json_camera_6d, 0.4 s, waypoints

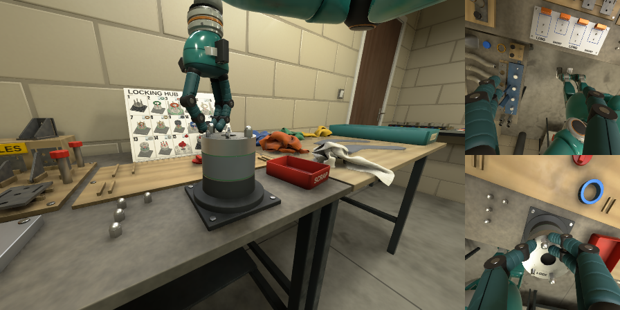R -45 -61 307, 0 96 26, 62 -21 75, 17, tips 0 -18 146, 12 17 147, -12 16 147. L -460 -190 -229, 0 97 26, 77 -17 62, 126, tips 0 75 145, 12 -74 147, -12 -74 147. Base. Head -40 15. Camera 1020, 0 -97 -26
{"right": {"position": [-0.045, -0.061, 0.307], "rotation": [-0.782, -0.163, 0.602, 0.624, -0.207, 0.754], "gripper": 0.017, "thumb": [0.000, -0.018, 0.146], "index": [0.012, 0.017, 0.147], "middle": [-0.012, 0.016, 0.147]}, "left": {"position": [-0.460, -0.190, -0.229], "rotation": [-0.643, -0.202, 0.739, 0.766, -0.166, 0.621], "gripper": 0.126, "thumb": [0.000, 0.075, 0.145], "index": [0.012, -0.074, 0.147], "middle": [-0.012, -0.074, 0.147]}, "base": [0.000, 0.000, 0.000], "head": [-0.698, 0.262]}

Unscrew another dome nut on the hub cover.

{"right": {"position": [-0.046, -0.061, 0.307], "rotation": [-0.645, -0.198, 0.738, 0.764, -0.171, 0.622], "gripper": 0.000, "thumb": [0.000, -0.008, 0.146], "index": [0.012, 0.007, 0.147], "middle": [-0.012, 0.008, 0.147]}, "left": {"position": [-0.460, -0.190, -0.229], "rotation": [-0.643, -0.202, 0.739, 0.766, -0.166, 0.621], "gripper": 0.126, "thumb": [0.000, 0.075, 0.145], "index": [0.012, -0.074, 0.147], "middle": [-0.012, -0.074, 0.147]}, "base": [0.000, 0.000, 0.000], "head": [-0.697, 0.262]}
